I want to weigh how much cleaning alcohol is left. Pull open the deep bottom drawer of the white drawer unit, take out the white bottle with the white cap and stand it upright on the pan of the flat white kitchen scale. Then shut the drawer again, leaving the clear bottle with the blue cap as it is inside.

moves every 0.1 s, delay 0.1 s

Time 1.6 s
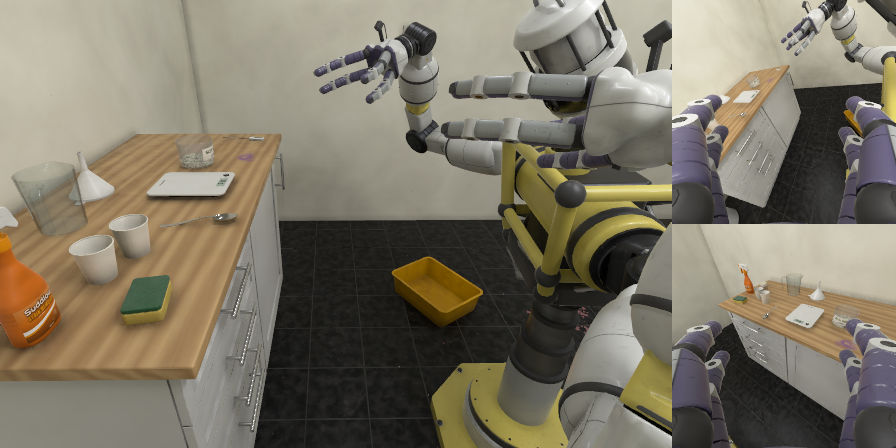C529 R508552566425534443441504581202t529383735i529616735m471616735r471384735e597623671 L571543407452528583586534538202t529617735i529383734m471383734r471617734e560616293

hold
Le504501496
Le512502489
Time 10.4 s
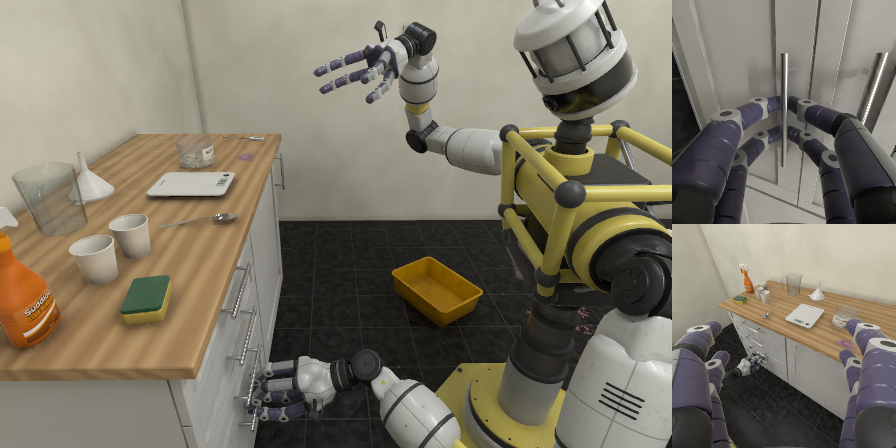C529 R508552566425534443441504581202t529383735i529616735m471616735r471384735e597623671 L445744435406534498466406500000t529513735i529489735m471488735r471512735e602725348

Lt500474487i500538479m500538480r500466480
L502499500t500473486i500539477m500538478r500464479
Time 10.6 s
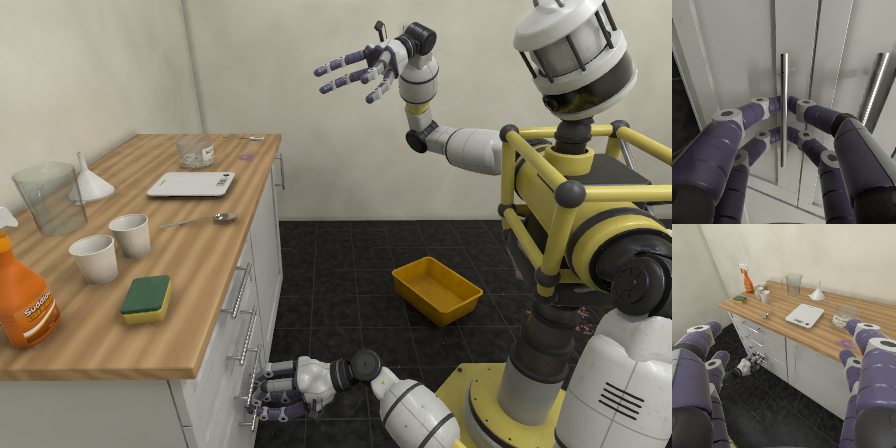C529 R508552566425534443441504581202t529383735i529616735m471616735r471384735e597623671 L444744434406534498466406500000t529509733i529495733m471495733r471507732e602725348

L507498501m500538477
L511498501
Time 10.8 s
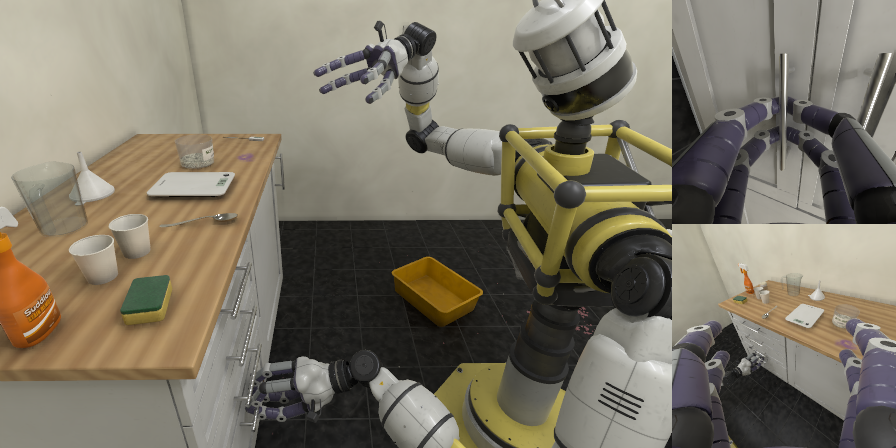C529 R508552566425534443441504581202t529383735i529616735m471616735r471384735e597623671 L444744434406534499466406500000t529505731i529498732m471491734r471510732e602725348

L514498501t500479489
L516498501m500540477
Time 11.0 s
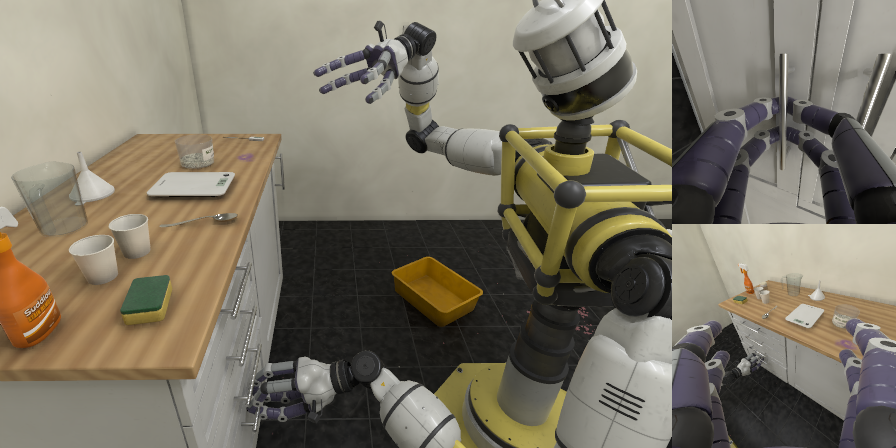C529 R508552565425534443441504581202t529383735i529616735m471616735r471384735e597623671 L445744434406534500466406500000t529504731i529498732m471491734r471510732e602725347

L517498501
L517500501500499499500t500476487i500539477
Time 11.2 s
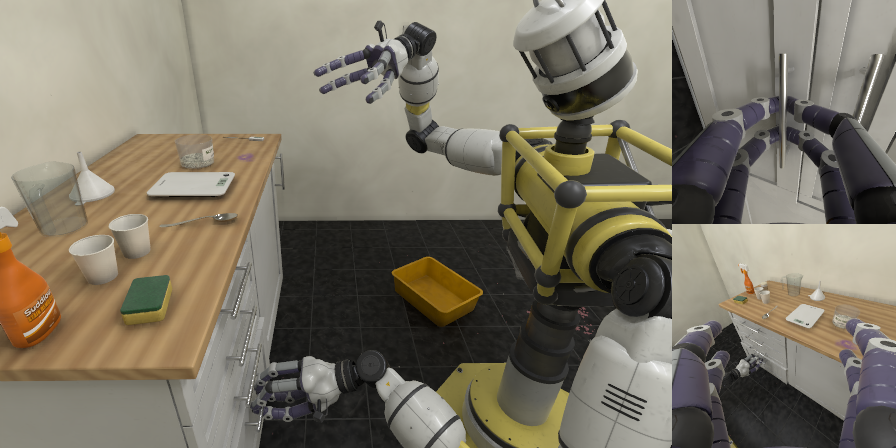C529 R508552565425534443441504581202t529383735i529616735m471616735r471384735e597623671 L448744434406534499466406500000t529505732i529497732m471493734r471508732e604725346

L524499501i500537479r500465481
L528500500t500476487i500539477m500540476
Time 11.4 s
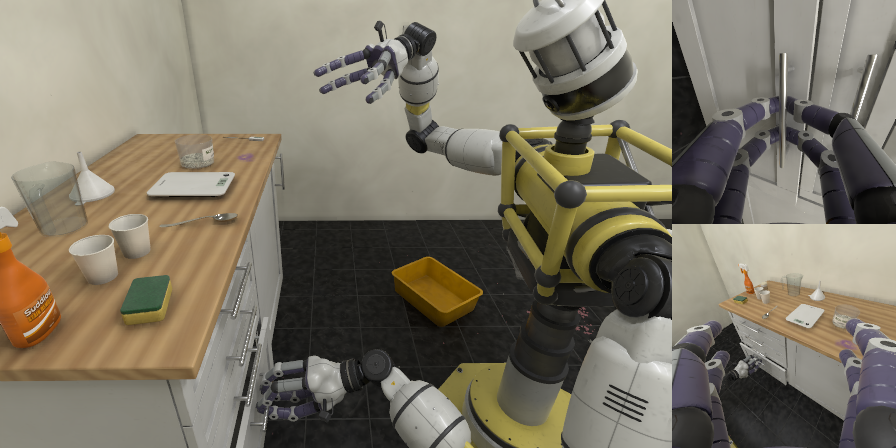C529 R508552566425534443441504581202t529383735i529616735m471616735r471384735e597623671 L452744435406535499465406499000t529504731i529497732m471492734r471508732e606726346

L539498501500499499500i500538478m500539477
L544501501i500540476m500541476r500464480
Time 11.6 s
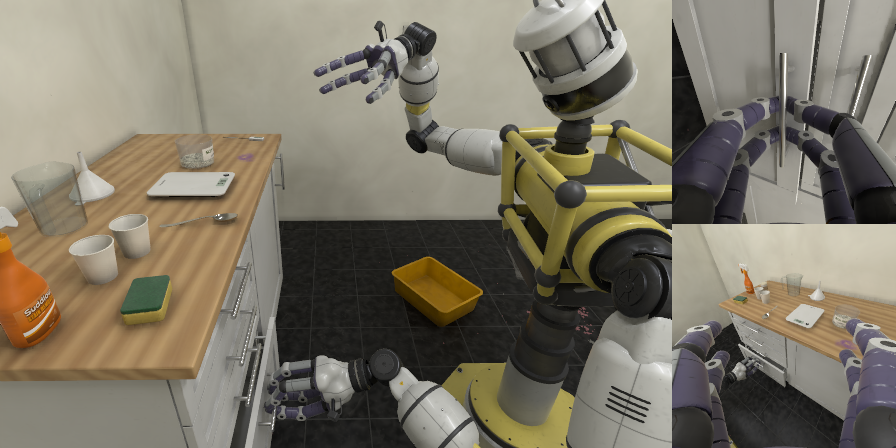C529 R508552566425534443441504581202t529383735i529616735m471616735r471384735e597623672 L459744435406535499465406499000t529505732i529497733m471492734r471509732e610726344

L553499501499499499500i500535478m500540476
L552501501499499498500i500544474m500541476
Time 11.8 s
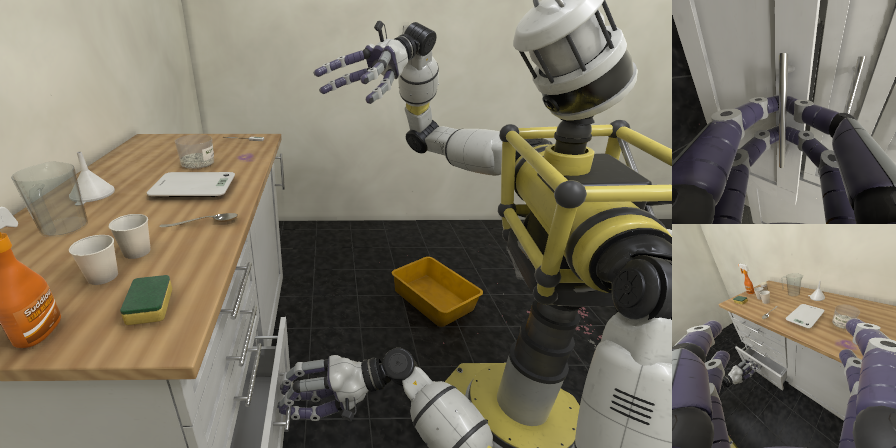C529 R508552566425534443441504581202t529383735i529616735m471616735r471384735e597623671 L469744435407536500464407499000t529506732i529495734m471491735r471509733e616727342

L556498502i500533480m500540476
L552499501500499498500i500544475m500542476
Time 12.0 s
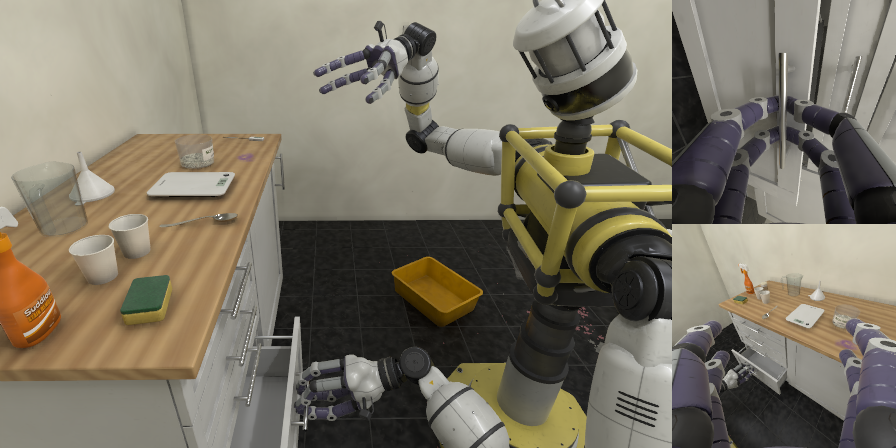C529 R508552565425534443441504581202t529383735i529616735m471616735r471384735e597623671 L481743435407538500462407500000t529506732i529493734m471491735r471509733e622728339

L554499501i500534480e538504498
L552500501499498498500i500546473e538503500
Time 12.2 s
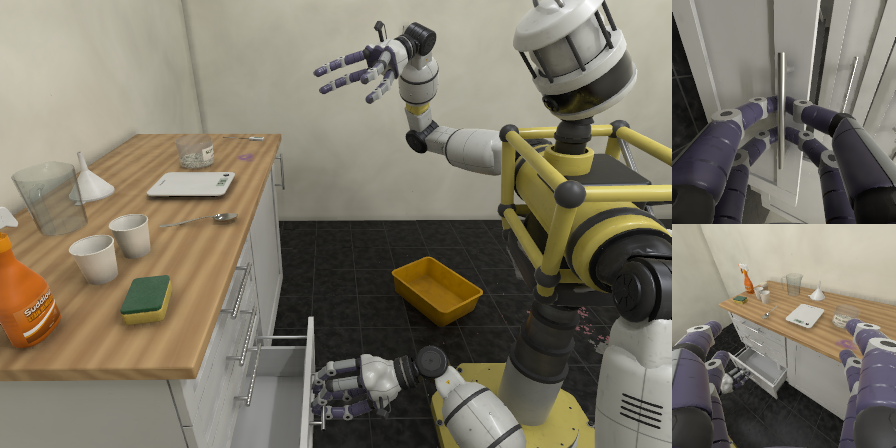C529 R508552565425534443441504581202t529383735i529616735m471616735r471384735e597623672 L492743435408539500461408499000t529506732i529488737m471491735r471509733e629728337

L554502501499498498500m500542475e537502499
L555501501500498498500
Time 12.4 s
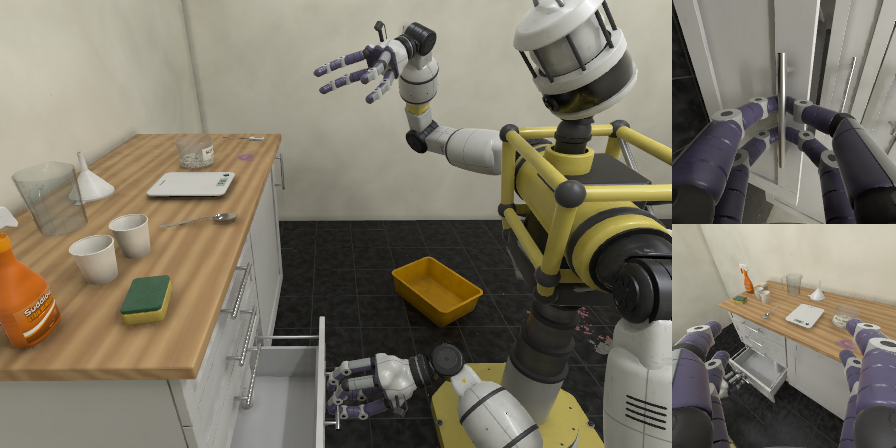C529 R508552566425534443441504581202t529383735i529616735m471616735r471384735e597623672 L503743435408540499460408500000t529506732i529488737m471490735r471509733e637728336

L554501502500499498500
L554501502500499498500
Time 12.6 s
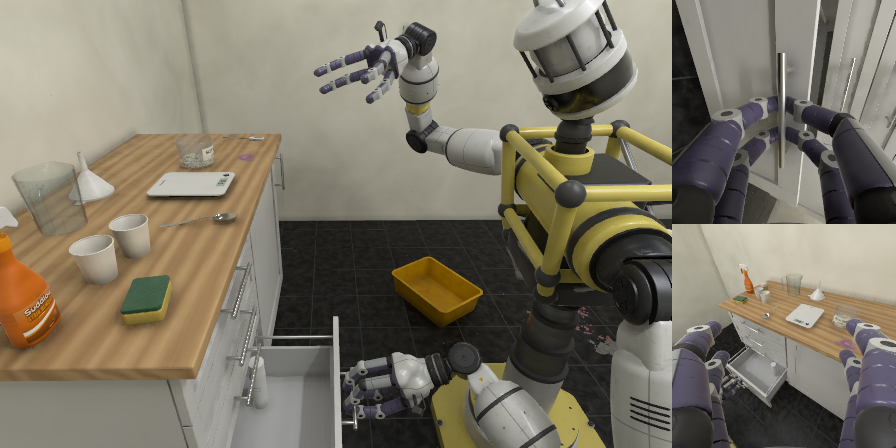C529 R508552566425534443441504581202t529383735i529616735m471616735r471384735e597623672 L515743436409541499459409500000t529506732i529488737m471490735r471509733e645728334

L554501501500499498500
L554501501500499498500
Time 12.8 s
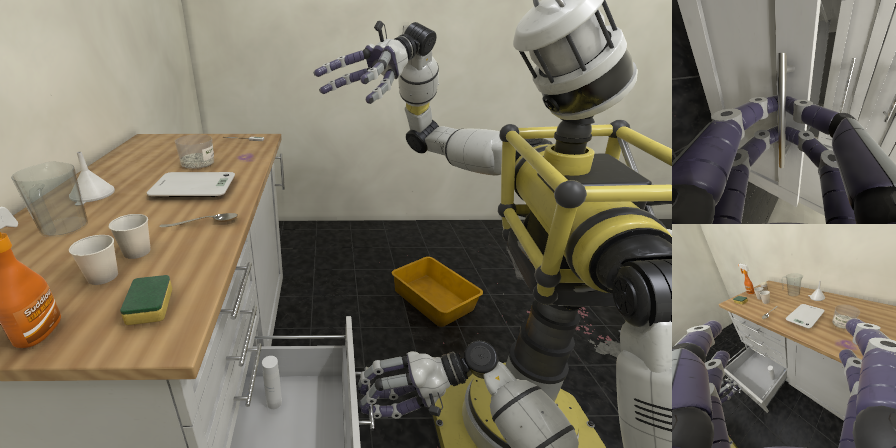C529 R508552565425534443441504581202t529383735i529616735m471616735r471384735e597623672 L526743436410543499457410500000t530506732i529488737m471491735r471509733e652727333

L553501501500499498500
L551501502500499498500
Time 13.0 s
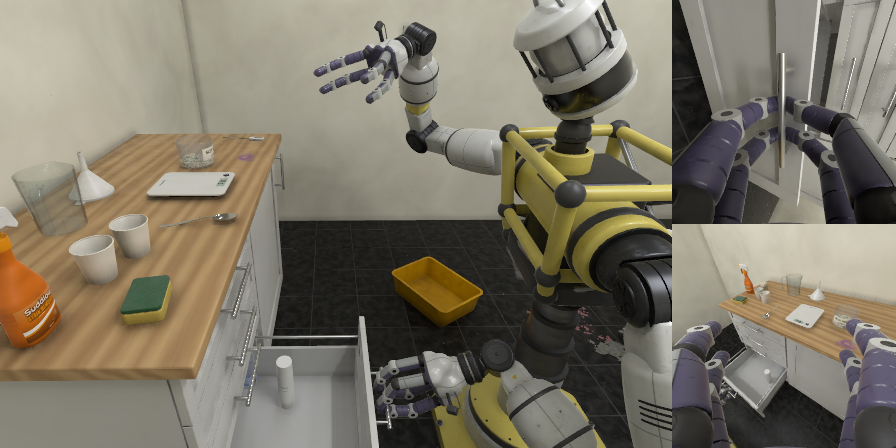C529 R508552566425534443441504581202t529383735i529616735m471616735r471384735e597623672 L540743436410545499455410500000t529506732i529488737m471491735r471509733e664725331

L546501501
L537501501501499499500
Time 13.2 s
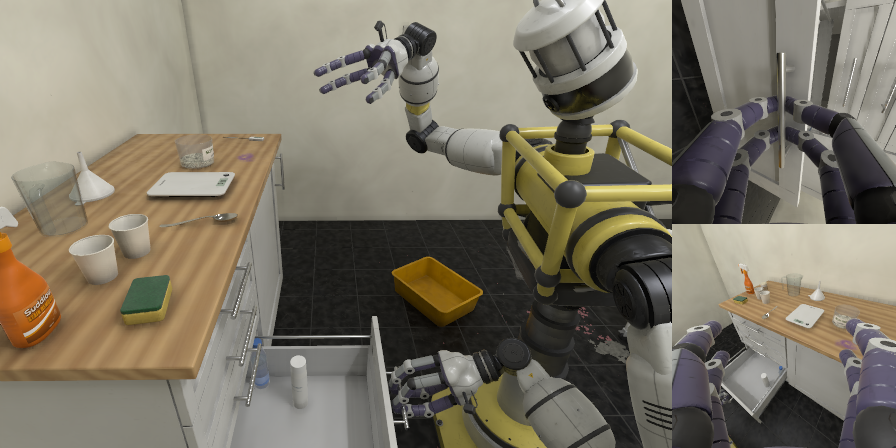C529 R508552566425534443441504581202t529383735i529616735m471616735r471384735e597623672 L548743436411545499455411500000t530506732i529488737m471491735r471509733e667724330

L529501501501499498500
L520501501
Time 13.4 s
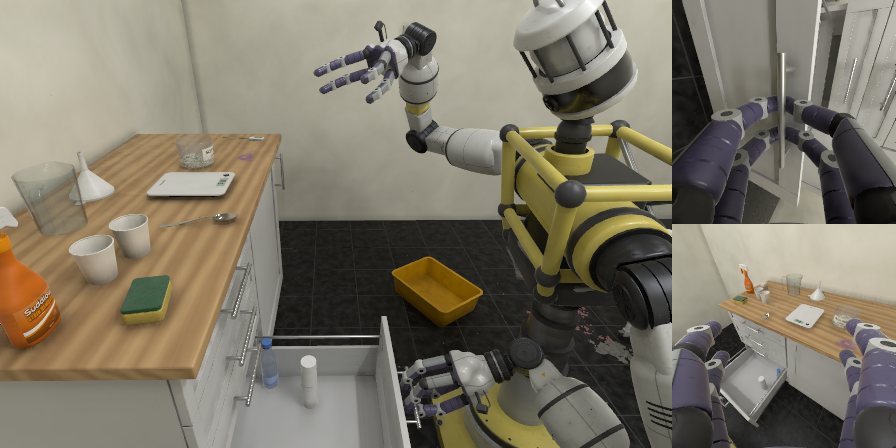C529 R508552566425534443441504581202t529383735i529616735m471616735r471384735e597623672 L555743436411546499454411500000t530506732i529488737m471491735r471509733e673722329

L512501501
L506501501
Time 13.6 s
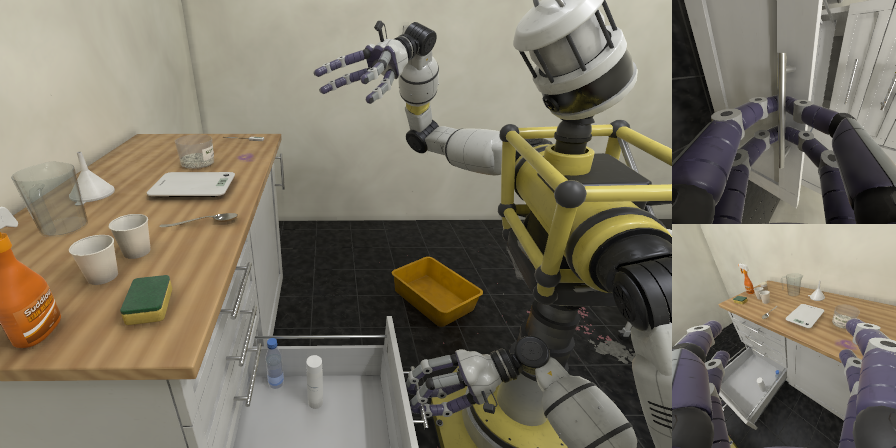C529 R508552566425534443441504581202t529383735i529616735m471616735r471384735e597623672 L559743436412547499453412500000t530506732i529488737m471491735r471509733e676721329

hold
hold
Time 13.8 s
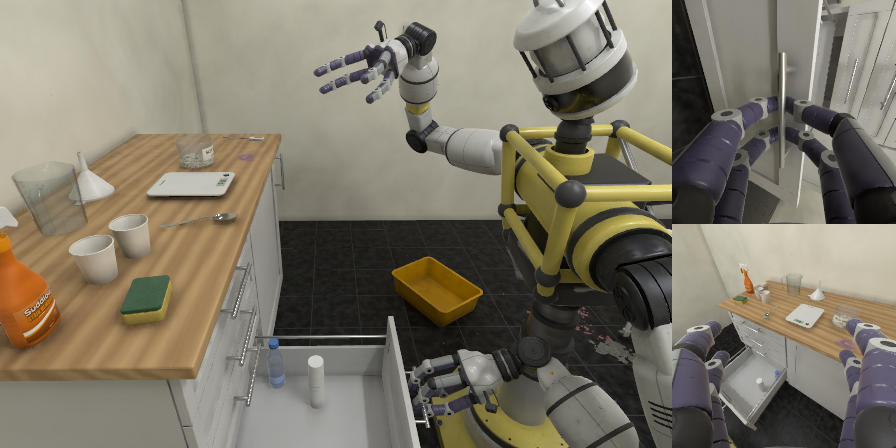C529 R508552566425534443441504581202t529383735i529616735m471616735r471384735e597623672 L560743436412547499453412500000t530506732i529488737m471491735r471509733e677721329

R500504497500501498500t500506500i500494500m500494500r500506500
R499508493500502496500t500512500i500488500m500488500r500512500
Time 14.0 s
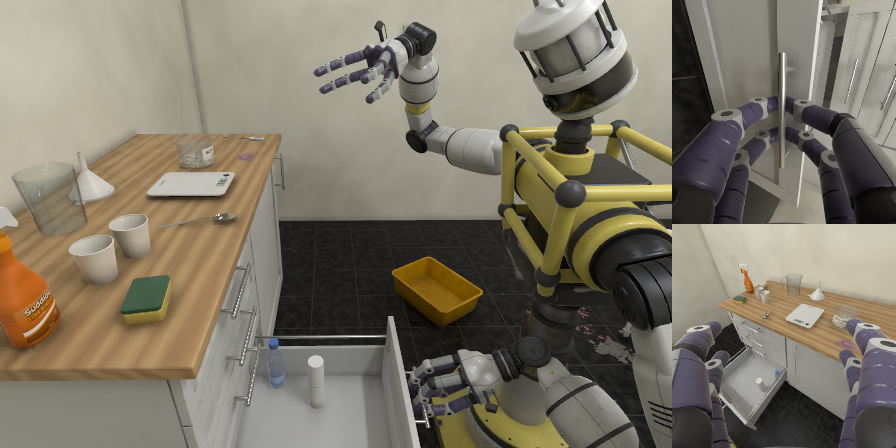C529 R508552565425534444441504581202t529383735i529616735m471616735r471384735e597623672 L560743436412547499453412500000t530506732i529488737m471491735r471509733e677721329

R498515485501503494500t500511500i500489500m500489500r500511500
R498523479501504491500t500509500i500489500m500489500r500511500
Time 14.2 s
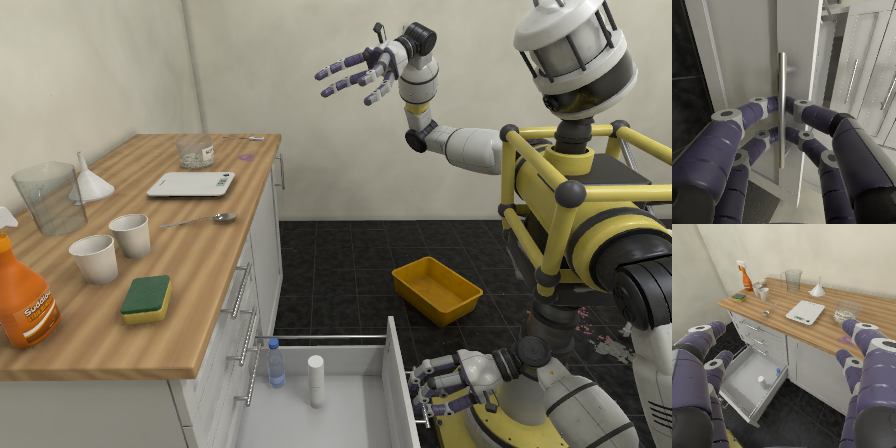C529 R507555564425537445443506582189t529392735i529607735m471607735r471393735e596622671 L560743436412547499453412500000t530506732i529488737m471491735r471509733e677721329

R498531473501505487500t500506500i500489500m500489500r500511500
R497536470502507485500t500505500i500489500m500489500r500511500
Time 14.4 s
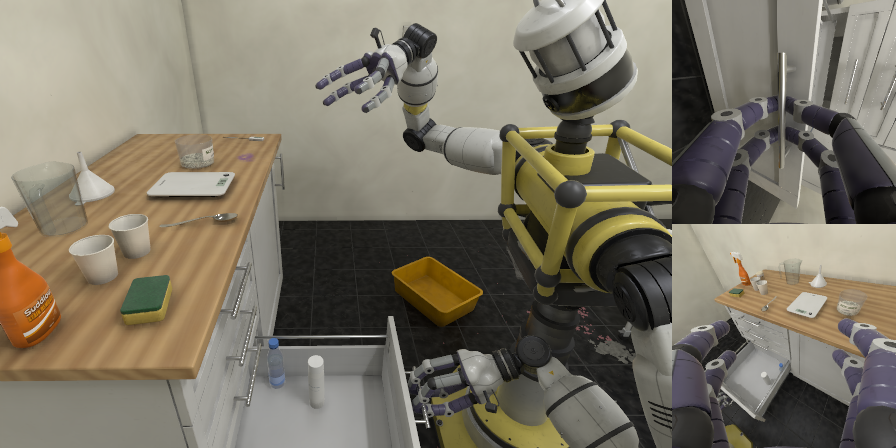C529 R507561558426543448446510584178t529397735i529601735m471601735r471399735e593620669 L560743436412547499453412500000t530506732i529488737m471491735r471509733e677721329

R496538468502507485500t500506500i500489500m500489500r500510500
R497539466502507485500t500507500i500489500m500489500r500511500
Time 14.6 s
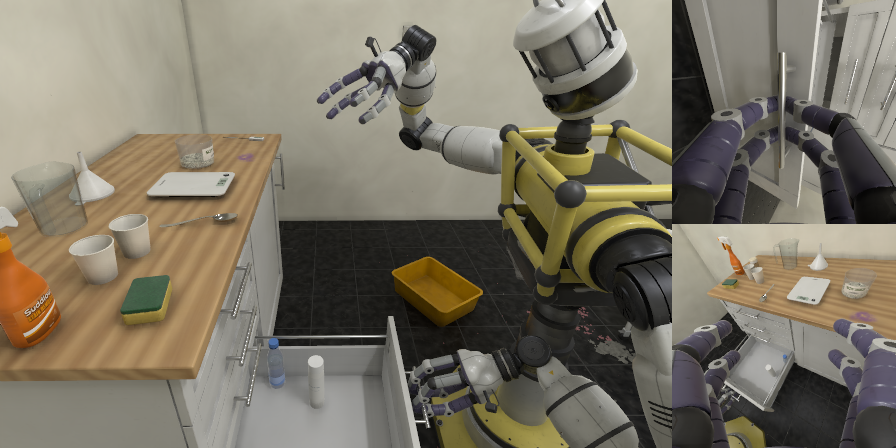C529 R506570552429552452453515587168t529401735i529594735m471594735r471406735e589618666 L560743436412547499453412500000t530506732i529488737m471491735r471509733e678721329

R496538468502507486500t500508500i500489500m500489500r500511500
R496538468503507487500t500508500i500489500m500489500r500511500
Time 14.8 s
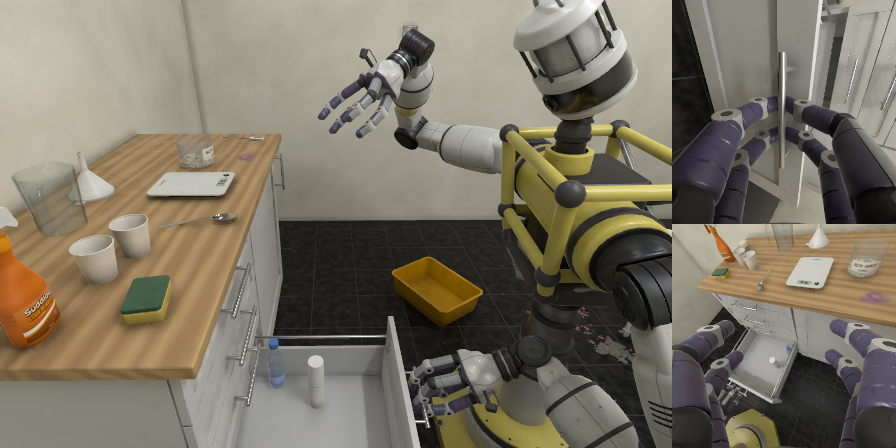C529 R506581543433561458462520590153t529407735i529586735m471586735r471414735e579614658 L560743436412547498453412500000t530506732i529488737m471491735r471509733e678721329

R495540469503508488500t500508500i500489500m500489500r500511500
R495542469502508488500t500509500i500489500m500489500r500511500
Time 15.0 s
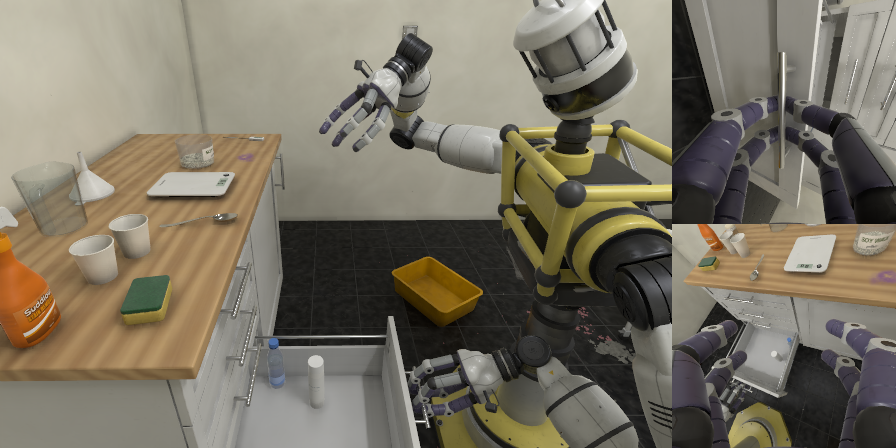C529 R505587538436566462467521592145t529411735i529581735m471581735r471419735e576613656 L560743436412547498453412500000t530506732i529488737m471491735r471509733e678721329

R495541469502508489500t500509500i500489500m500489500r500511500e481488479
R495541470502508490500t500509500i500489500m500489500r500511500e483486479
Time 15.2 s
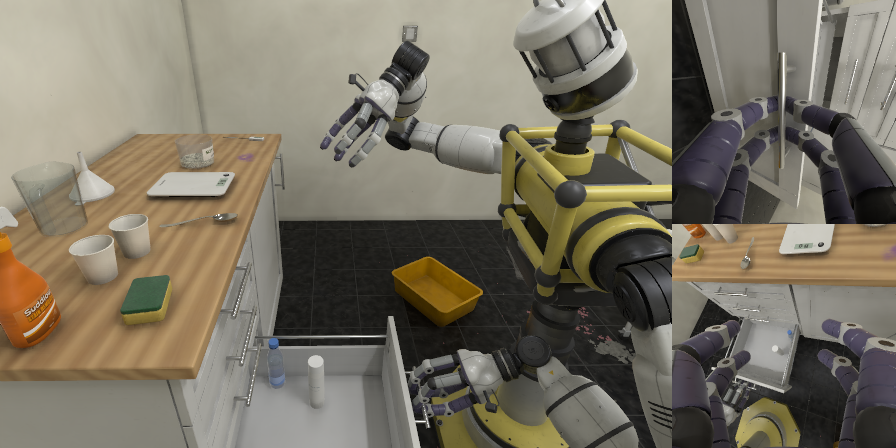C529 R504597532439572467475523594132t529417735i529574735m471574735r471426735e571613650 L560743436412547498453412500000t530506732i529488737m471491735r471509733e678721329

R495541470502508492500t500509500i500489500m500489500r500511500e482493477
R494543470502508492500t500510500i500490500m500490500r500511500e484489479
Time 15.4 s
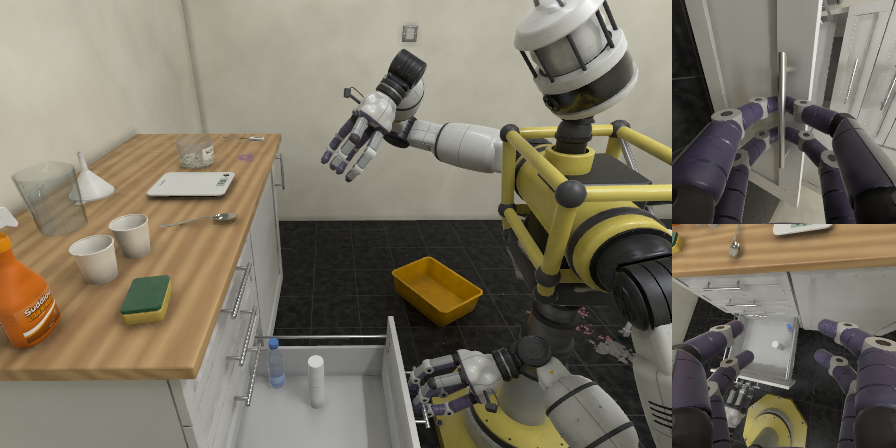C529 R503606525443577472484523596120t529422735i529568735m471568735r471432735e567610645 L560743436412547499453412499000t530506732i529488737m471491735r471509733e677721329

R494543471502508493500t500510500i500495500m500495500r500505500e485491480
R494541472502508494500t500510500i500496500m500496500r500504500e483500477
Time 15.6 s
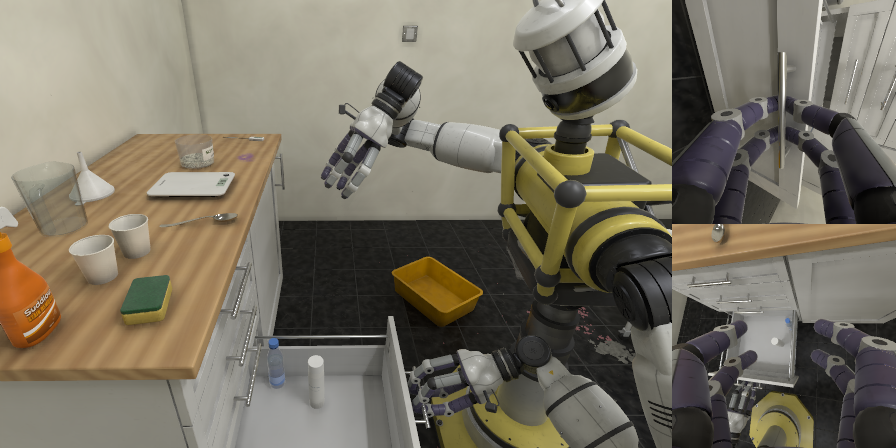C529 R501616519445581478492521597108t529429735i529562735m471562735r471438735e563608640 L560743436412547499453412500000t530506732i529488737m471491735r471509733e678721329

R494544474501507495500t500511500e483508474
R493544473501507496500t500505499i500488498m500488498r500512498e487496478
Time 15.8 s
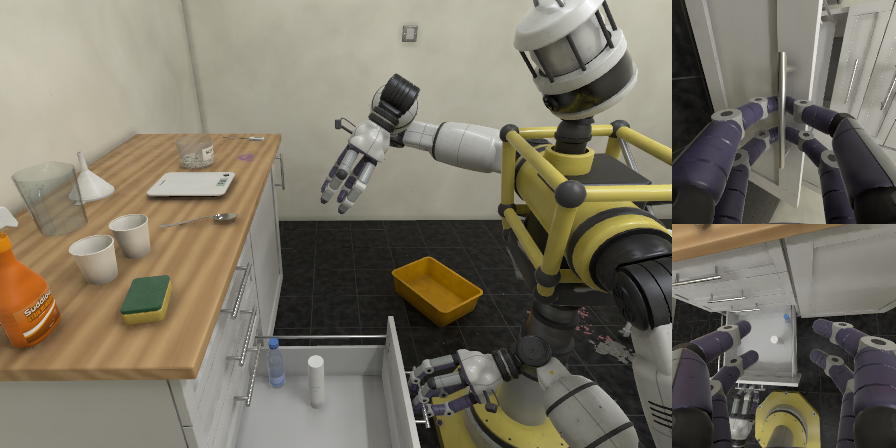C529 R500626513448584483500520598100t529435735i529560735m471560735r471440735e559607634 L560744436412547499453412500000t530506732i529488737m471491735r471509733e677721329

R493544474502507496500t500504500i500499500m500499500r500501500e487496478
R493543475502507497500t500502500e485506473
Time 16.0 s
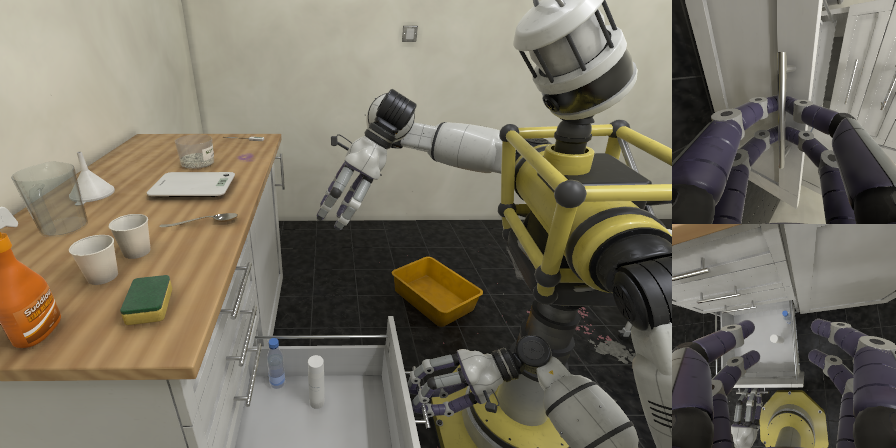C529 R498635508450585488507518598090t529439735i529555734m471555734r471445734e555606629 L560743436412547499453412500000t530506732i529488737m471491735r471509733e678721329

R493546475501507498500
R493545475501507499500
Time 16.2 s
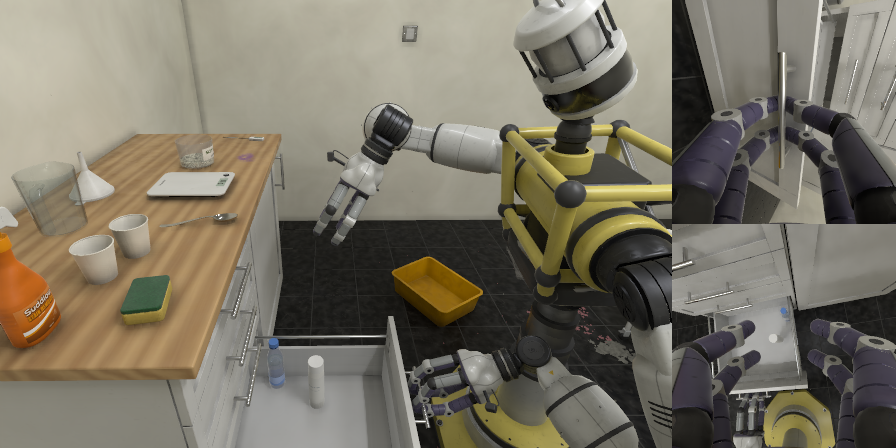C529 R497645503451587492513516598091t529441735i529558735m471558735r471442735e552607622 L560743436412547499453412500000t530506732i529488737m471491735r471509733e678721329

R493545476502506500500
R492547476502506500500
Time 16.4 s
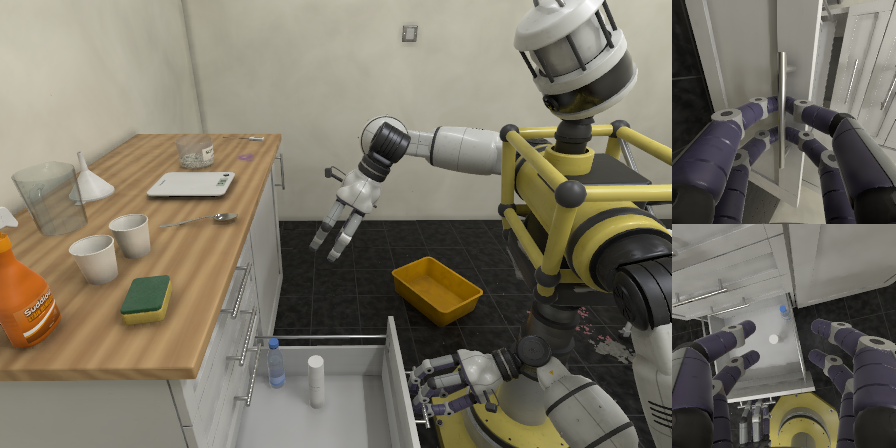C529 R495655498452588497519514597092t529441735i529559735m471559735r471441735e549611616 L560743436412547499453412500000t530506732i529488737m471491735r471509733e677721329

R493547477502506501500
R493548478502506502500
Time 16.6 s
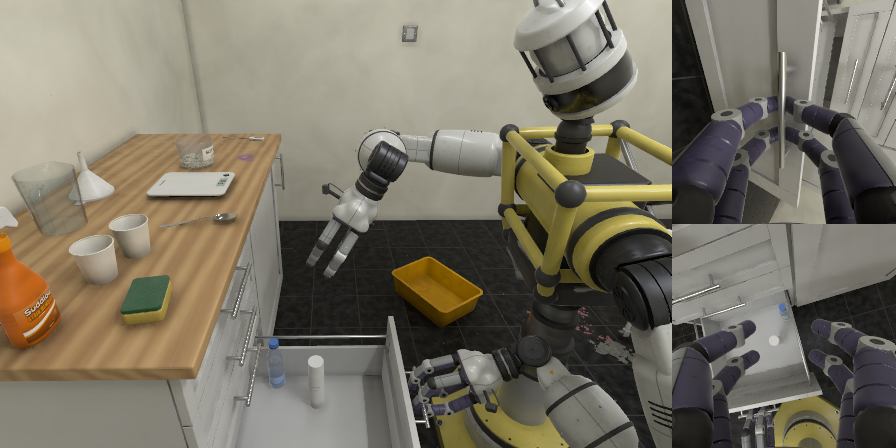C529 R494665493452588501524512596092t529441735i529559735m471559735r471441735e546615609 L560743436412547499453412499000t530506732i529488737m471491735r471509733e678721329

R494548479502505503500
R494548480502505504500
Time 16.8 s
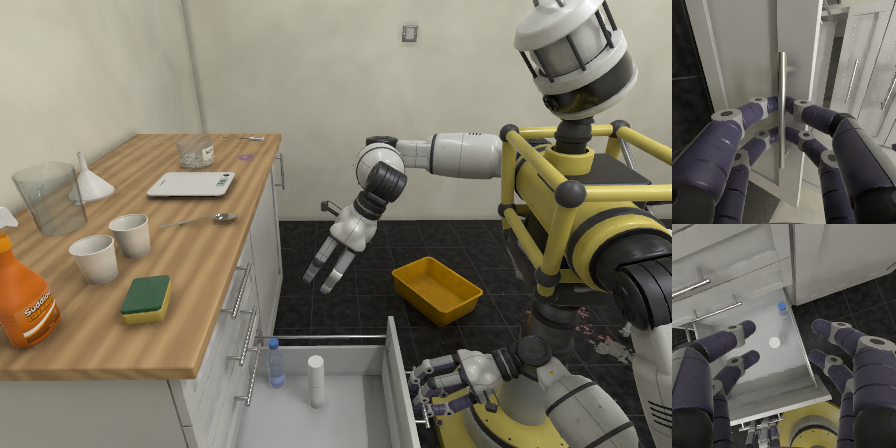C529 R492676488452587506529510595092t529441735i529559735m471559735r471441735e544619602 L560743436412547499453412499000t530506732i529488737m471491735r471509733e678721329

R495547480502505505500
R497550479503506505500
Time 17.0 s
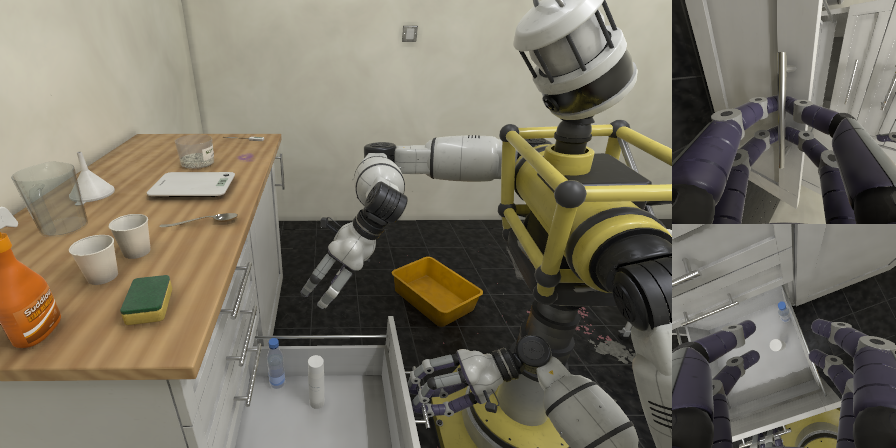C529 R491686484450586510533509594092t529441735i529559735m471559735r471441735e542624595 L560743436412547499453412500000t530506732i529488737m471491735r471509733e678721329

R498549480504506506500e494506465
R499548480504506507500e494499462
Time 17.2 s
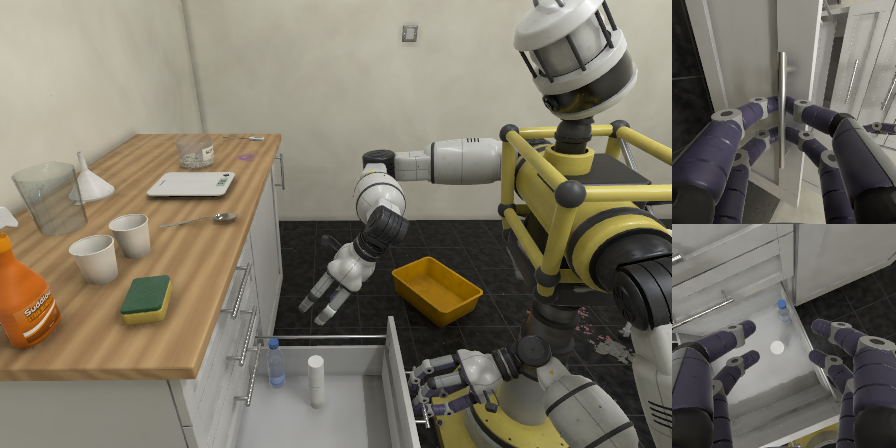C529 R490697480448584515538507592092t529441735i529559735m471559735r471441735e541629587 L560743436412547499453412500000t530506732i529488737m471491735r471509733e678721329

R499549480505507508500e495497454
R501550481506507508500e497496446
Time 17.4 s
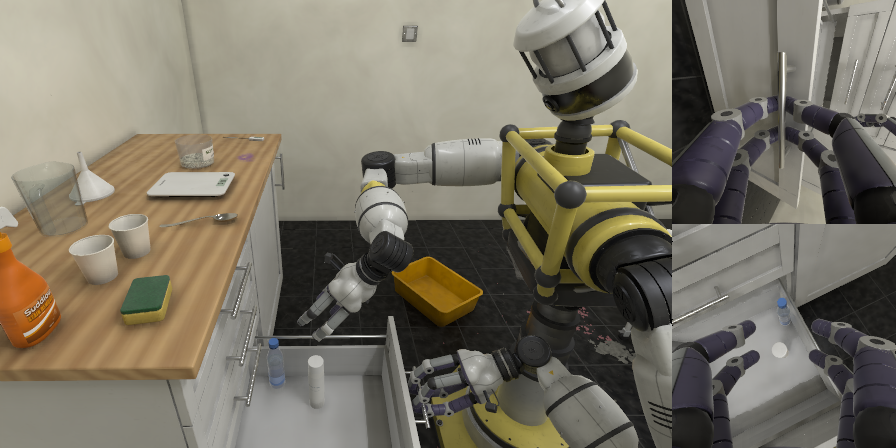C529 R489708476444580522543505590092t529441735i529559735m471559735r471441735e539628578 L560743436412547498453412499000t530506732i529488737m471491735r471509733e678721330

R501546482507507508500e500499442
R502542484507508508500e504513444
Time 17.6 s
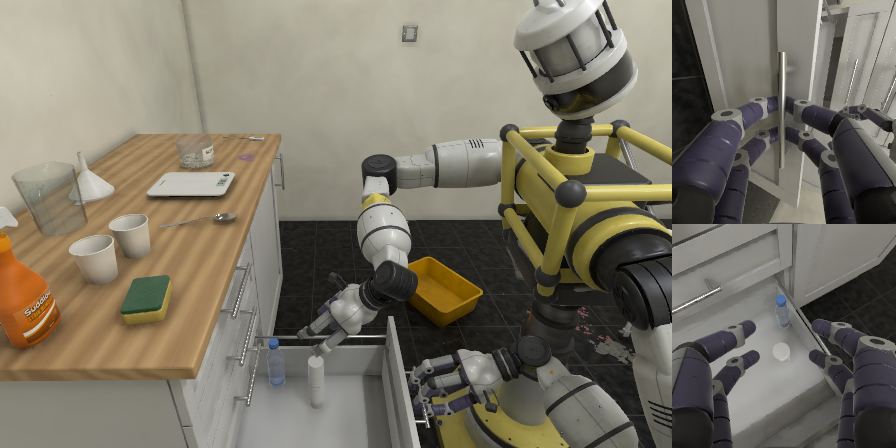C529 R489720472440573532550503587092t529441735i529559735m471559735r471441735e539628558 L560743436412547498453412499000t530506732i529488737m471491735r471509733e678721330

R503534487506507506500e507521454
R504526489505505505500
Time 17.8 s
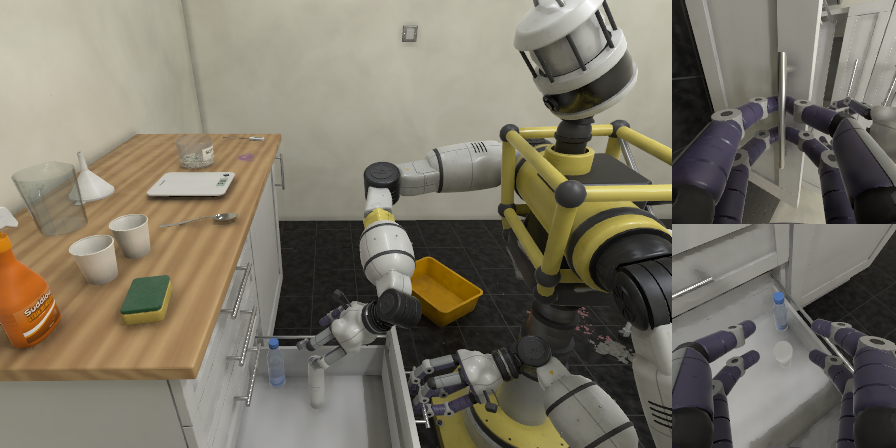C529 R489727470439569539555501584092t529441735i529559735m471559735r471441735e540630552 L560744436412547498453412500000t530506732i529488737m471491735r471509733e678721330

R502515493503503503500
R502509496501502501500
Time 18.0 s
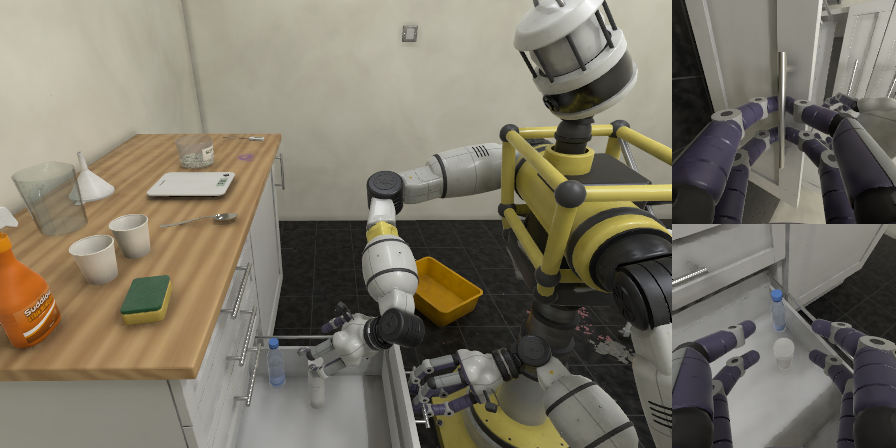C529 R490731468438565544558500581092t529441735i529559735m471559735r471441735e542635543 L560743436412547499453412499000t530506732i529488737m471491735r471509733e678721330

R501504499
R501502499499499500500
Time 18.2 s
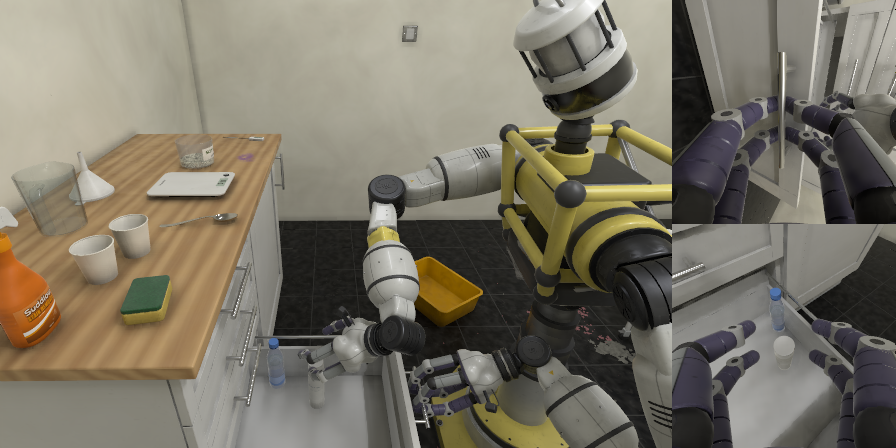C529 R490732468439564546560500580092t529441735i529559735m471559735r471441735e543637540 L560743436412547499453412499000t530506732i529488737m471491735r471509733e677721329

hold
hold
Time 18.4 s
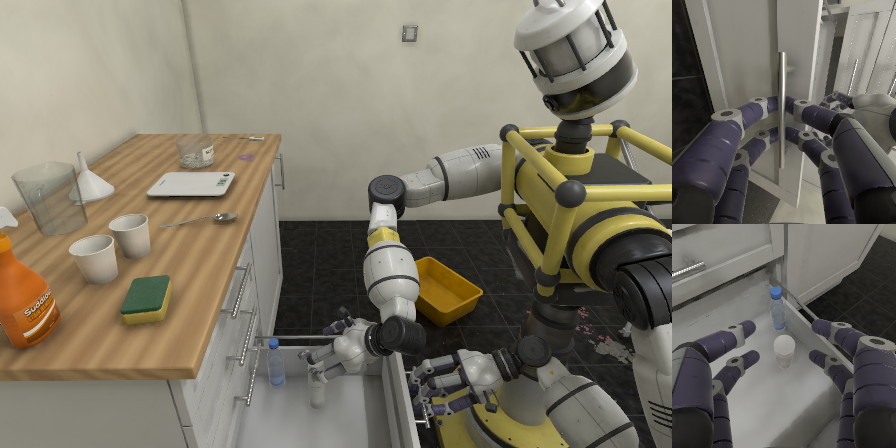C529 R491733468438564545559500581092t529441735i529559735m471559735r471441735e543637540 L560743436412547499453412499000t530506732i529488737m471491735r471509733e677721329

R499506501500500500500t500505500i500495500m500495500r500505500
R499515501
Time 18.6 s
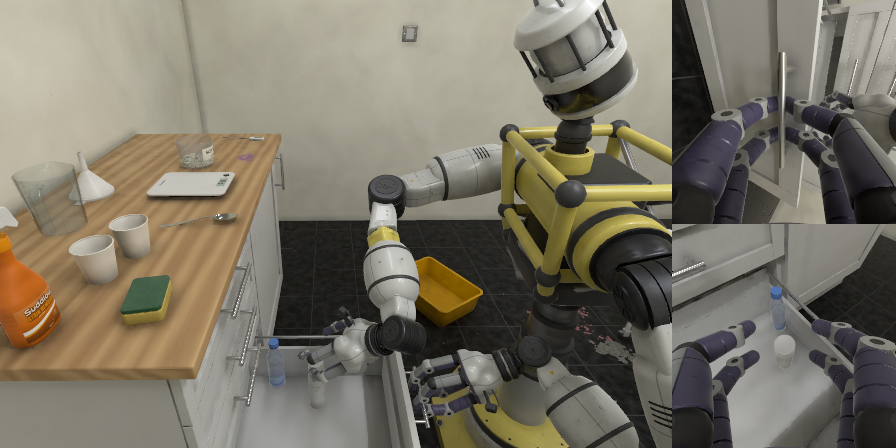C529 R490733468438564545559500581092t529441735i529559735m471559735r471441735e543637540 L560743436412547499453412499000t530506732i529488737m471491735r471509733e677721329

R498529501t500505500i500495500m500495500r500505500
R497540502t500505500i500495500m500495500r500505500
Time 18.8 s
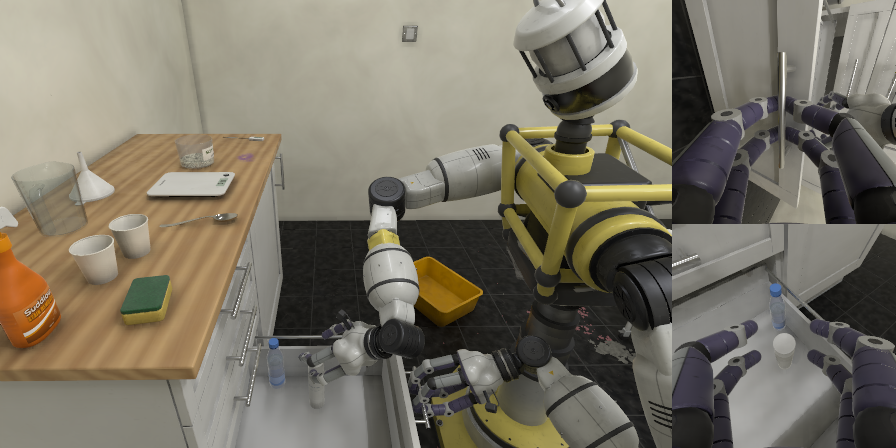C529 R490739468438564546559500581083t529446735i529554735m471554735r471446735e544640539 L560743436412547499453412499000t530506732i529488737m471491735r471509733e677721329

R496547503t500505500i500494500m500494500r500506500
R496546503t500506500
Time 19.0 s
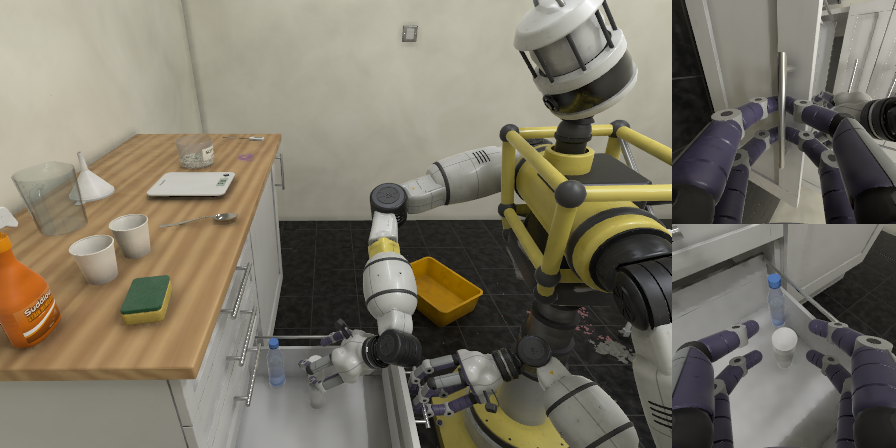C529 R489747469439564546560499580079t529448735i529553735m471553735r471447735e544643538 L560743436412547499453412499000t530506732i529488737m471491735r471509733e677721329

R497539502t500506500i500494500m500494500r500506500
R498533502t500506500i500494500m500494500r500506500
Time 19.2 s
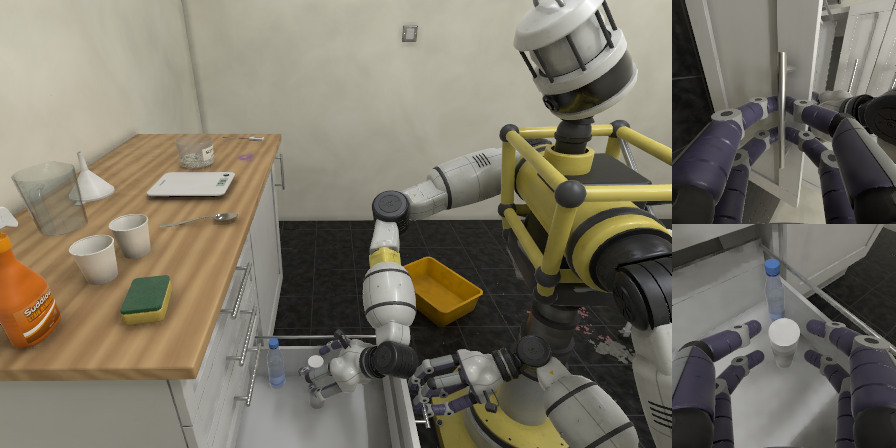C529 R488756469439564547560499580072t529451735i529549735m471549735r471451735e547649536 L560743436412547499453412499000t530506732i529488737m471491735r471509733e677721329

R498524502t500506500i500494500m500494500r500506500
R498517501t500506500i500494500m500494500r500506500
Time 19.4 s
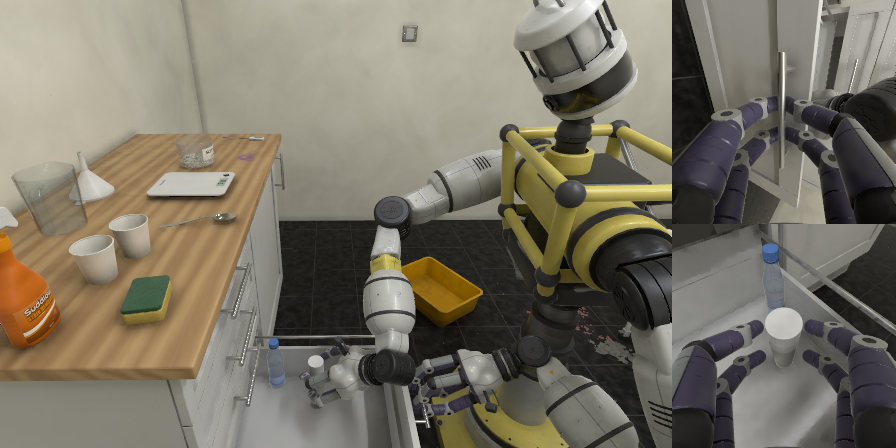C529 R488763470438564547560499580065t529455735i529546735m471546735r471454735e548653535 L560743436412547499453412499000t530506732i529488737m471491735r471509733e677721329

R499511501t500506500i500494500m500494500r500506500
R500507500t500506500i500494500m500494500r500506500
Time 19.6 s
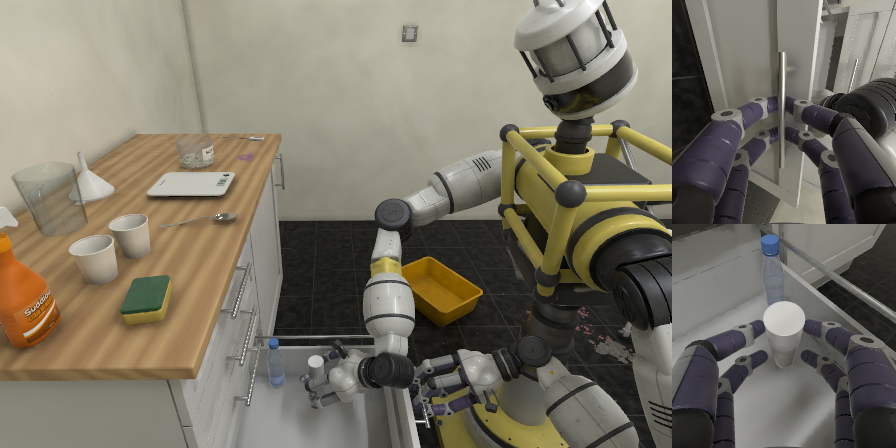C529 R487766470438564546560499580057t529459735i529542735m471542735r471458735e549655534 L560743436412547499453412499000t530506732i529488737m471491735r471509733e677721329

R500502500t500506500i500494500m500494500r500506500
Rt500506500i500494500m500494500r500506500
